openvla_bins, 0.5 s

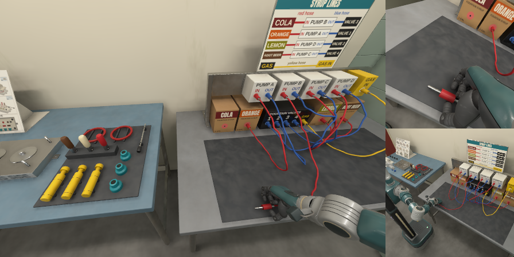R 277 293 523, -24 78 58, -13 -62 78, 17, tips 17 25 107, 17 69 108, 6 44 74, -10 40 66, -21 39 59. Base. Head -6 41. Camera 565, 0 -75 -66

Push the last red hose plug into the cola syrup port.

127 129 129 128 128 128 44 128 128 128 128 128 128 128 128 128 128 128 128 128 128 128 128 128 128 128 128
